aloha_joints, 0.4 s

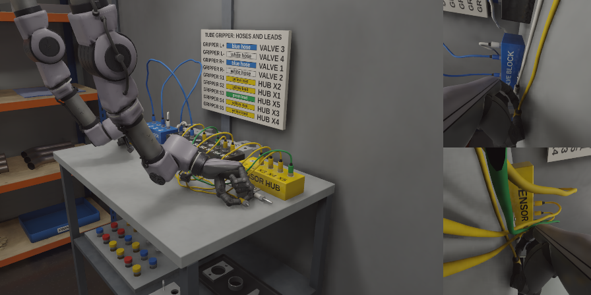R joints 10 -3 19 -110 -56 98, 397 -338 885, -5 -76 -65, 94 -25 22, 1, tips 14 33 108, 22 56 110, 5 44 67, -11 40 59, -27 38 54. L joints 9 -3 21 -112 -55 97, 400 324 885, -2 76 -65, -95 -22 -22, 2, tips 15 -33 108, 22 -56 110, 5 -44 67, -12 -41 59, -27 -38 54. Torso joints 766. Base. Camera -179 -915 1309, 62 72 -32, 76 -65 1
[0.157, -0.059, 0.359, -1.951, -0.962, 1.690, 0.02, 0.015, -0.033, 0.108, 0.022, -0.056, 0.110, 0.005, -0.044, 0.067, -0.012, -0.041, 0.059, -0.027, -0.038, 0.054, 0.170, -0.045, 0.337, -1.922, -0.976, 1.702, 0.02, 0.014, 0.033, 0.108, 0.022, 0.056, 0.110, 0.005, 0.044, 0.067, -0.011, 0.040, 0.059, -0.027, 0.038, 0.054, 0.766, 0.000, 0.000, 0.000]

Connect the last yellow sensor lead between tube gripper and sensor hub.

[-0.051, -0.074, 0.753, -1.838, -0.878, 1.475, 0.00, 0.016, -0.039, 0.106, 0.021, -0.049, 0.106, 0.005, -0.045, 0.063, -0.012, -0.042, 0.057, -0.027, -0.039, 0.052, -0.044, -0.061, 0.748, -1.799, -0.894, 1.468, 0.00, 0.017, 0.045, 0.104, 0.021, 0.045, 0.104, 0.005, 0.045, 0.062, -0.012, 0.042, 0.056, -0.027, 0.039, 0.052, 0.766, 0.000, 0.000, 0.000]
